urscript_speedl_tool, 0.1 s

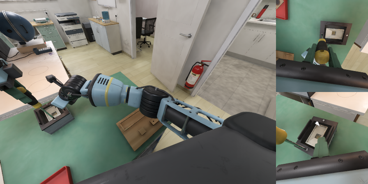R -405 380 281, -77 63 8, 11 1 99, 0. L -413 258 220, 0 100 -1, -64 0 77, 33. Base. Head -18 47. Camera 498, 0 73 69, 100 0 0

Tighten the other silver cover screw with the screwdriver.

speedl(in_tool([0.000, 0.000, 0.000, 0.00, 0.00, 0.00]), a=5) # right
rq_move(254) # right
speedl(in_tool([-0.001, 0.000, 0.040, 0.00, 0.00, 0.44]), a=5) # left
rq_move(254) # left
set_base([0.000, 0.000, 0.00])
set_head([0.00, 0.00])
